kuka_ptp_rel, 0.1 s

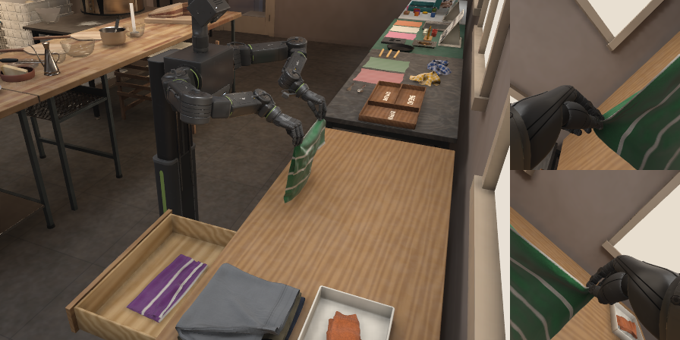R joints 101 50 -108 130 31 -73 93, 526 -136 1125, 34 1 -94, 94 2 34, 0, tips 14 43 101, 20 48 106, 2 43 105, -11 38 102, -23 41 91. L joints 97 46 -103 127 31 -75 91, 530 113 1124, 33 -2 -94, -94 4 -33, 0, tips 10 -35 105, 18 -42 105, 3 -43 107, -11 -38 102, -24 -40 92. Torso joints 825. Base. Camera 992 -1530 1836, -36 79 -49, 91 42 1

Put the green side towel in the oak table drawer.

SET_base({forward -14.6, left -28.0, turn_left -0.08})
